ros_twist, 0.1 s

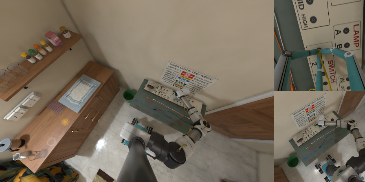R 633 -238 825, 6 0 -100, 77 -64 5, 5, tips 0 -8 198, 8 5 198, -8 5 199. Base. Camera 27 22 1992, 37 20 -91, 46 -89 0

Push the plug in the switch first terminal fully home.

twist: {linear: {x: 0.001, y: 0.001, z: -0.009}, angular: {x: 0.00, y: 0.00, z: 0.00}}
gripper: {position: 0.023}
thumb: {thumb_x: 0.000, thumb_y: 0.000, thumb_z: 0.000}
index: {index_x: 0.000, index_y: 0.000, index_z: 0.000}
middle: {middle_x: 0.000, middle_y: 0.000, middle_z: 0.000}
cmd_vel: {linear: {x: 0.000, y: 0.000}, angular: {z: 0.00}}
